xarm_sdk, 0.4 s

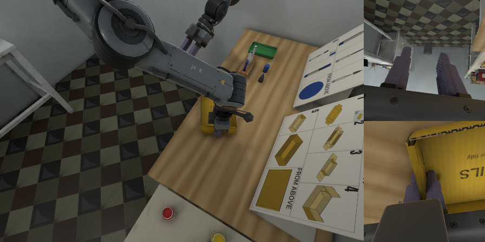R 460 -86 818, 0 0 -100, -45 89 0, 11. L 203 96 967, -31 -68 -67, 91 -42 0, 40. Base. Camera 530 -448 1445, -30 45 -84, 86 50 -4
right.set_servo_cartesian([459.7, -86.2, 817.6, -179.9, -0.1, -153.3])
right.set_gripper_position(97)
left.set_servo_cartesian([203.4, 96.3, 967.1, 179.7, 47.9, 65.1])
left.set_gripper_position(362)
base.move(0.0, 0.0, 0.0)

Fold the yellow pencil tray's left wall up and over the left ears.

right.set_servo_cartesian([457.9, -80.9, 817.7, -179.9, -0.1, -162.3])
right.set_gripper_position(84)
left.set_servo_cartesian([203.1, 96.2, 966.7, 179.8, 48.0, 65.1])
base.move(0.2, 0.1, 0.0)
